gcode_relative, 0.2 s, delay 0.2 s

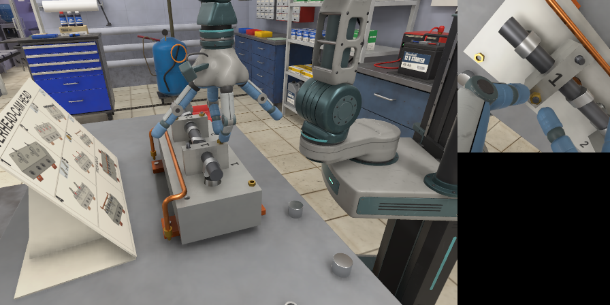R 447 215 186, 0 1 -100, 38 -92 -1, 19, tips 0 -19 157, 124 0 138, 0 19 157, -124 0 138. Base. Camera 386 738 413, 8 -88 -47, -100 -8 -3

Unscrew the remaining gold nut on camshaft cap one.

G91 G1 X0.2 Y0.0 Z-0.9 A0.0 B0.0 C0.0 S7.0
M100 (thumb) 0.0 2.2 0.1
M100 (middle) 0.0 -1.8 0.1
